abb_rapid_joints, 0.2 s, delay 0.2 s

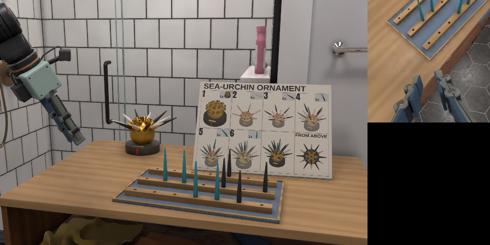R joints 40 38 -33 85 54 70 -109, 423 -444 196, 47 15 -87, 32 -95 1, 26. Torso joints 374. Base. Camera 331 -1361 425, 37 90 -22, 93 -37 0
MoveAbsJ [39.5,37.8,-33.2,85.0,53.6,69.6,-108.6], vmax, fine, tool0;
g_MoveTo 25.7;
Set_torso [374.1];
Set_base [0.0,0.0,0.0];

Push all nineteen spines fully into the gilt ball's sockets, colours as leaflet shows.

MoveAbsJ [39.6,37.8,-33.2,85.0,53.7,69.6,-108.7], vmax, fine, tool0;
Set_base [-36.7,-67.0,8.2];
